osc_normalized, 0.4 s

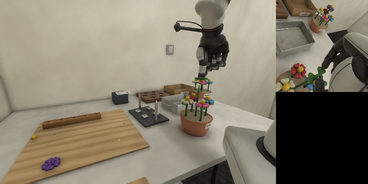R 239 -337 265, -1 0 -100, -21 -98 0, 15, tips 24 40 155, 25 91 156, 9 62 95, -14 60 84, -30 58 76. Base. Camera 290 298 365, 37 -89 -27, -92 -38 -1

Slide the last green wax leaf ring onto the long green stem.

[0.030, -0.014, -0.175, 0.001, 0.001, -0.019, 0.99, 0.000, 0.010, -0.007, 0.000, 0.000, 0.000, 0.000, 0.000, 0.000, 0.000, 0.000, 0.000, 0.000, 0.000, 0.000, 0.000, 0.000, 0.000]
